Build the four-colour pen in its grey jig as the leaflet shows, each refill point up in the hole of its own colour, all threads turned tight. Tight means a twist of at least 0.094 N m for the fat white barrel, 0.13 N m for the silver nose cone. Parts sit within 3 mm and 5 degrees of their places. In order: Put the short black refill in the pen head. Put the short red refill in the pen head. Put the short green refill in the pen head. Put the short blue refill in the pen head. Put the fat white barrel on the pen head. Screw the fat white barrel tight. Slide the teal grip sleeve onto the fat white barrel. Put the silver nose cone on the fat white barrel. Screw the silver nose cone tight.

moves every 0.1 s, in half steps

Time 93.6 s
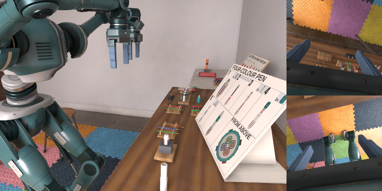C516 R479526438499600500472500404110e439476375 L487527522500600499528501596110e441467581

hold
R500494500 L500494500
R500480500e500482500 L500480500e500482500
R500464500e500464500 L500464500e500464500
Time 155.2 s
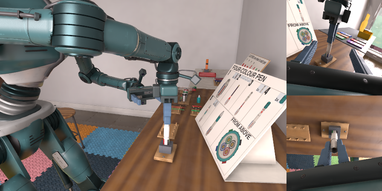C516 R519566398501600500499500400015e473496340 L509554425536500407407500464080e426547518

R500500500500500500495
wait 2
R500500500501548502500
R500500500501598502500
R501500502502612499500
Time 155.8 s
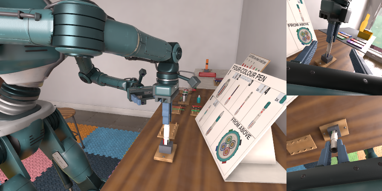C516 R519566398500600500453500412015e474496341 L509554425536500407407500464080e426547518

R501500502502612499500
R501500502503614501500
R501500502503614501500e500492500
R501500502502614499500
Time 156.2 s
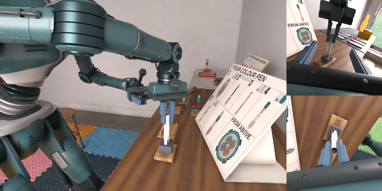C516 R519566398500600499402500479015e474496341 L509554425536500407407500464080e426547518

R501500502503614498500
R501500502503614498500
R500500500502614499500
R500500500502614499500
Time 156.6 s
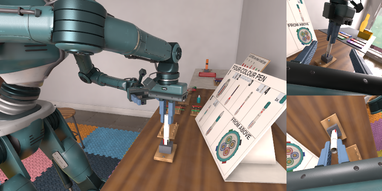C516 R519566398500600500421500561015e474495341 L509554425536500407407500464080e426547518

R501500502502614499500
R500500500502614499500
R500500500502614499500
R500500500503614501500
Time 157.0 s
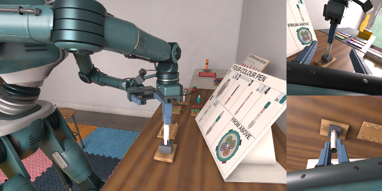C516 R519566398501600500496500600015e474495341 L509554425536500407407500464080e426547518

R500500500503614501500
R501500502502614499500e501490502
R501500502502614499500
R501500502503614501500
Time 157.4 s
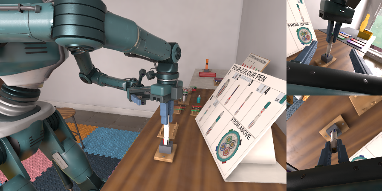C516 R519566398501600499574500567015e474493341 L508554425535500407407500465080e427548519

R501500502503614501500
R501500502502614499500
R501500502502610499500
R501500502502584499500
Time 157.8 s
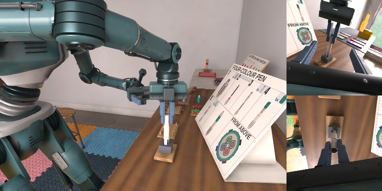C516 R519566398500600499600500491015e474493342 L508554425536500407407500464080e427548519

R501500502502552499510
R500500500502526499507
hold
hold
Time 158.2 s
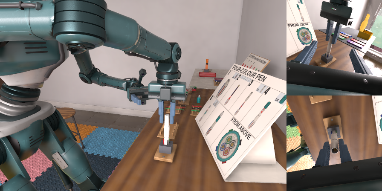C516 R519566398500600499597499474022e474492342 L508554425536500407407500464080e427548519

R502500499500492500500
R500500500500452500500
R500502500500408500500
R500500500500390500500
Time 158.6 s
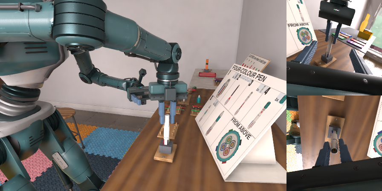C516 R519566398500600500598500521022e474493341 L508554425536500407407500464080e427548519

R500500500499386498500
R500500500497386499500
R500500500497386499500
R501500502500386500500
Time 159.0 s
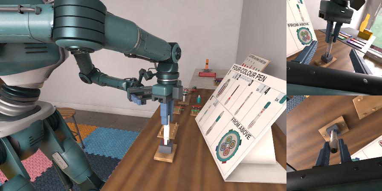C516 R519566398501600500546500589022e474494341 L508554425536500407407500464080e427548519

R500500500500386500500
R500500500499386498500
R500500500497386499500
R500500500498386501500
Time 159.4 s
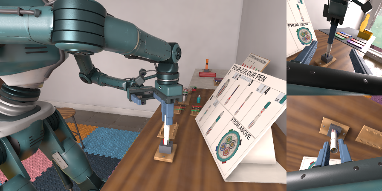C516 R519566398501600500462500592022e474495341 L508554425536500407407500464080e427548519

R498500501500386500500
R500500500499386498500
R500500500499386498500
R500500500498388501500
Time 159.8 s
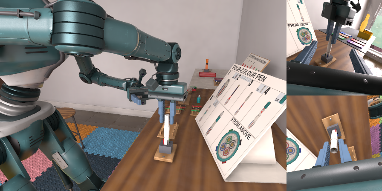C516 R519566398501600500405501530022e474496340 L508554425536500407407500464080e427548519

R500500500498388501500
R500500500500386500500
R500500500499386498500
R500500500499386498500
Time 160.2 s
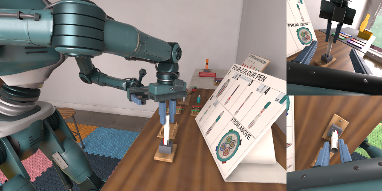C516 R519566398501600500415501447022e474496340 L508554425536500407407500464080e427548519

R500500500498386501500
R500502500498386501500
R500502500499390498500
R500500500499418498500
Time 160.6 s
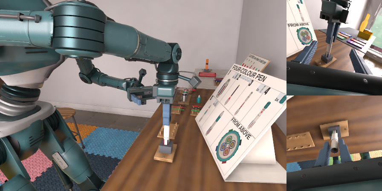C516 R519567398501600500482500402022e473497340 L508554425536500407407500464080e427548519

R500498500500448500489
R500500500500474500500
hold
R500500500
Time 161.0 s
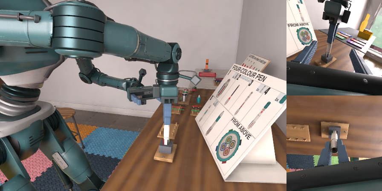C516 R519566398500600500499500400015e473497340 L508554425536500407407500464080e427548519

hold
R500500500500500500495
hold
hold
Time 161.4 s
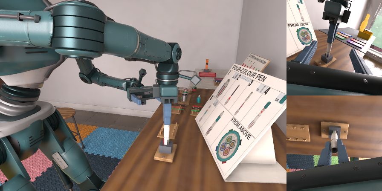C516 R519566398500600500499500400015e473497340 L508554425536500407407500464080e427548519

R500500500500548500500e502492506
R500500500501598502500 Le499498498
R500500500501612502500e501498502
R501502502503614501500
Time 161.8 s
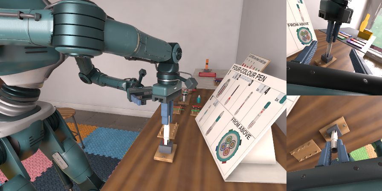C516 R519566398500600500436500423015e474496341 L509554425536500407407500464080e427548518

R499500503503614501500
R499500503502614499500
R499500503502614499500
R501500502503614501500
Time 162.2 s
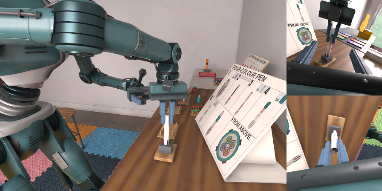C516 R519566398500600499400500500015e474496341 L508554425536500407407500464080e427548519

R501500502504614499500
R501500502502614499500
R501500502502614499500
R500500500502614499500
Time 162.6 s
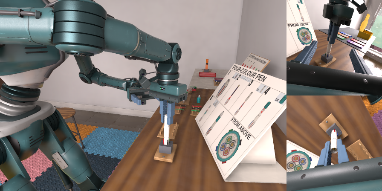C516 R519566398501600500436500577015e474496341 L508554425536500407407500464080e427548519

R500500500503614501500
R500500500503614501500
R500500500503612501500
R500500500503612501500e502488503
